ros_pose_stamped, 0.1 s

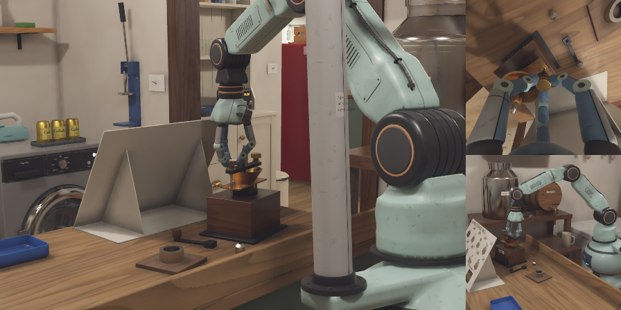R 579 34 191, 0 -1 -100, 54 84 0, 19, tips 0 -17 146, 15 10 146, -16 8 146. Base. Camera -760 713 457, 88 -45 -17, -45 -89 -1
pose: {position: {x: 0.5794, y: 0.0343, z: 0.1909}, orientation: {x: 0.284, y: 0.959, z: -0.003, w: 0.003}}
gripper: {position: 0.0190}
thumb: {thumb_x: 0.0000, thumb_y: -0.0171, thumb_z: 0.1464}
index: {index_x: 0.0147, index_y: 0.0099, index_z: 0.1458}
middle: {middle_x: -0.0156, middle_y: 0.0084, middle_z: 0.1461}
base: {forward: 0.0000, left: 0.0000, turn_left: 0.000}

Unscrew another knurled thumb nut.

pose: {position: {x: 0.5784, y: 0.0348, z: 0.1918}, orientation: {x: 0.031, y: 1.000, z: -0.007, w: 0.003}}
gripper: {position: 0.0044}
thumb: {thumb_x: 0.0000, thumb_y: -0.0054, thumb_z: 0.1412}
index: {index_x: 0.0024, index_y: -0.0002, index_z: 0.1382}
middle: {middle_x: -0.0006, middle_y: 0.0014, middle_z: 0.1382}
base: {forward: -0.0002, left: 0.0000, turn_left: 0.000}
